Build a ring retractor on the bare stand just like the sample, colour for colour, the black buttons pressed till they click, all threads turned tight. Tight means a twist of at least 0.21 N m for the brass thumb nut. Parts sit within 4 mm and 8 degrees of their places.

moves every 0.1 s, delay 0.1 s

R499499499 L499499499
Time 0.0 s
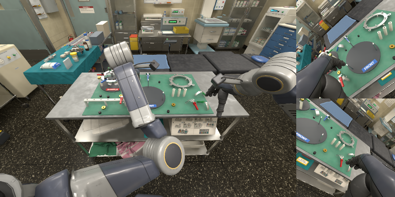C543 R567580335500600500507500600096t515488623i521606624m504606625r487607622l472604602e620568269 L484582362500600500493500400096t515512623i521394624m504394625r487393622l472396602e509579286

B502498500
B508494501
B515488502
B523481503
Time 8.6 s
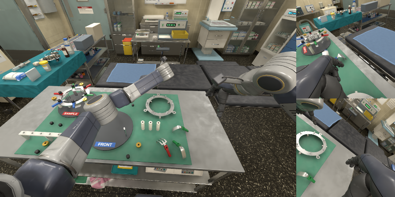C543 R567580335500600500507500600096t515488623i521606624m504606625r487606622l472604602e621568269 L499605401515588544595500468072t515512623i515395624m506456574r490460566l479462562e456574322

Ri502500500m502500500r501445484l504460505 Ll500500498
Ri502500500r502442458l507438483
Rr502465448l506450456 Ll500500499
Rr501489468l503478457
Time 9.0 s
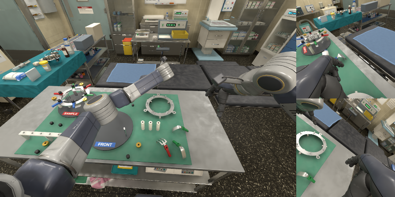C543 R567580335500600500507500600096t515488623i523605624m506606625r489541581l478540585e621568269 L499605401515588544595500468072t515512623i515395624m506456574r490460566l479462560e456574322

Rl500499478
Rr501500498l500501494
R496500499t500505501i500492501m500495500r500501495l500501496
R487503501500499500500t500512501i500485501m500488500
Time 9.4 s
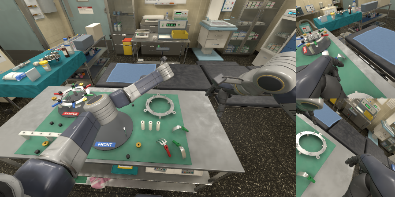C543 R566580335500600500507500600096t515489623i523603625m506605625r490540569l479539562e620568269 L499605401515588544595500468072t515512623i515395624m506456574r490460566l479462560e456574322

R475509504500497500500t500513501i501486500m500488500
R461522507500496500500t500513500i501489500m500488500
R451534509500496500500t500512500i500488500m500488500e481509531
R448541510500495500500t500513500i500487500m501488500e480512530
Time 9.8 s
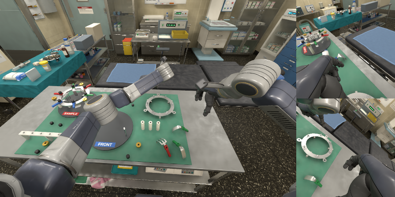C543 R551589339500600499501501600065t515506624i524585625m506588625r490541566l478539560e615570280 L499605401515588544595500468072t515512623i515395624m506456574r490460566l479462560e456574322

R447542509501494500500t500512500i500488500m501488500
R447542509501495500500t500511500i500495500m500488500
R448543509501495500500t500509500i500495500m500493500
R450543509500495500500t500502500i500496500m500495500e469518525
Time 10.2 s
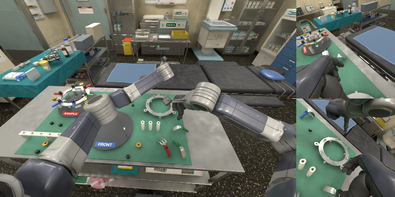C543 R529608343500600500493500600038t515520624i524574625m506574625r490541566l478539560e603578293 L499605401515588544595500468072t515512623i515395624m506456574r490460566l479462560e456574322

R455541508500495500500t500503500m500497500e469515521
R467533506501497500500e477513513
R479524503501498500500t500508499i499496500m500496499r500500498l501500498
R491512501t500502500i500499500m500498500r501500500l501500500
